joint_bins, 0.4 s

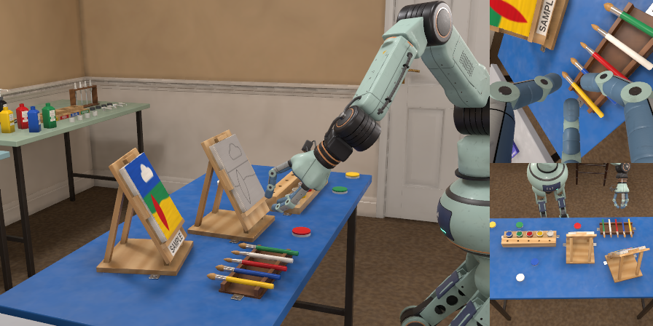R joints -50 38 89 -70 50 -67, 512 384 194, 69 -18 -70, -68 17 -71, 24, tips 0 -20 147, 17 10 146, -17 10 146. Torso joints 267. Base. Camera 427 1634 608, 12 -96 -25, -99 -12 -1

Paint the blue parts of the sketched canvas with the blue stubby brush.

129 127 126 126 129 128 43 128 128 128 128 128 128 128 128 128 109 128 128 128
